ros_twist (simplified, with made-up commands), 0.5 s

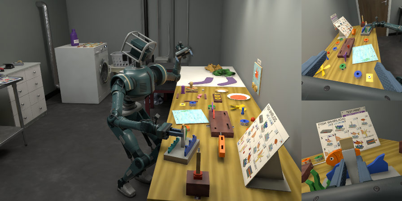R 721 -450 106, 97 25 -1, 25 -97 0, 23. L 252 327 341, 69 -67 -27, -71 -55 -44, 110. Base. Camera 1392 -1508 709, -60 73 -32, 78 63 -3

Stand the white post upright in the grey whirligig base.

right_twist: {linear: {x: -0.001, y: 0.000, z: 0.004}, angular: {x: 0.00, y: 0.01, z: 0.00}}
right_gripper: {position: 0.042}
left_twist: {linear: {x: 0.000, y: 0.000, z: 0.000}, angular: {x: 0.00, y: 0.00, z: 0.00}}
left_gripper: {position: 0.110}
cmd_vel: {linear: {x: 0.000, y: 0.000}, angular: {z: 0.000}}
